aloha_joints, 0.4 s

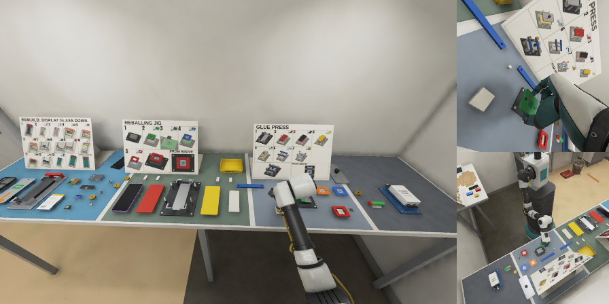R joints 15 15 102 -11 -81 3, 493 -399 72, -7 -38 -92, 98 -20 1, 29, tips 15 16 124, 15 75 125, 6 44 64, -9 41 57, -21 41 52. Torso joints 363. Base. Camera 92 -19 657, 79 -14 -60, -17 -99 0
[0.268, 0.264, 1.779, -0.199, -1.418, 0.050, 0.30, 0.015, 0.016, 0.124, 0.015, 0.075, 0.125, 0.006, 0.044, 0.064, -0.009, 0.041, 0.057, -0.021, 0.041, 0.052, 0.363, 0.000, 0.000, 0.000]

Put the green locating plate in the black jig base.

[0.283, 0.405, 1.649, -0.066, -1.303, 0.082, 0.14, 0.016, 0.031, 0.122, 0.017, 0.061, 0.123, 0.006, 0.045, 0.062, -0.010, 0.042, 0.057, -0.021, 0.041, 0.052, 0.363, 0.000, 0.000, 0.000]
